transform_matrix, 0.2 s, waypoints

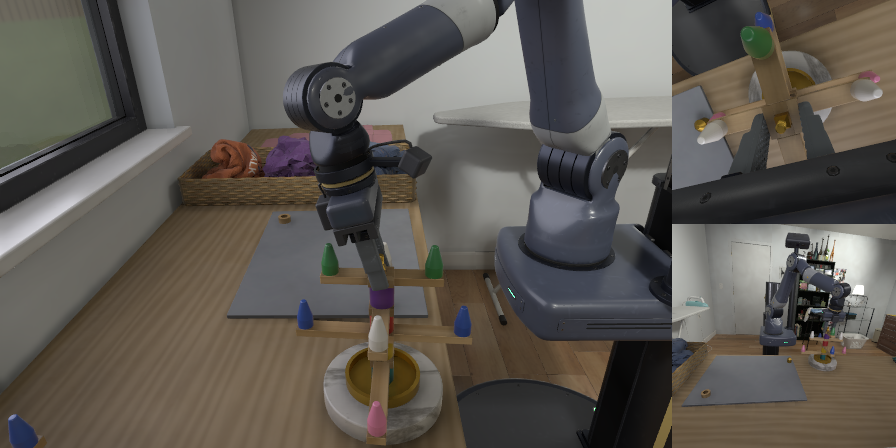R 413 282 213, -26 2 -97, 8 100 0, 31. Camera 422 775 524, 8 -89 -44, -100 -6 -5
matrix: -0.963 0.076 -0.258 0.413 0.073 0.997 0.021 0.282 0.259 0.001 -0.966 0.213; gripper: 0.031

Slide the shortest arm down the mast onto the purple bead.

matrix: -0.963 0.076 -0.259 0.413 0.073 0.997 0.021 0.281 0.260 0.001 -0.966 0.214; gripper: 0.046
